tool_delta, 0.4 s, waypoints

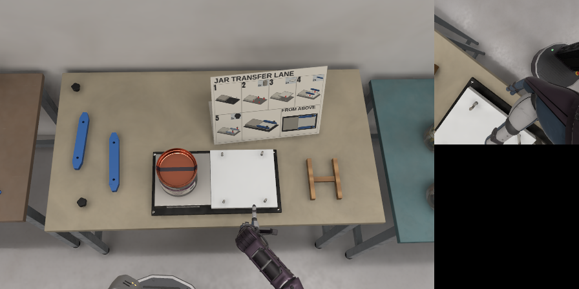R 164 1512 342, 11 46 88, 4 88 -47, 81, tips 13 -11 103, 20 89 104, 5 90 105, -9 34 56, -18 32 50. Base. Camera 1608, 2 93 38, 100 -3 0

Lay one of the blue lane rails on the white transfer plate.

R509407451500500500500t500500500i500500500m500500500r500500500l500500500 B500500500
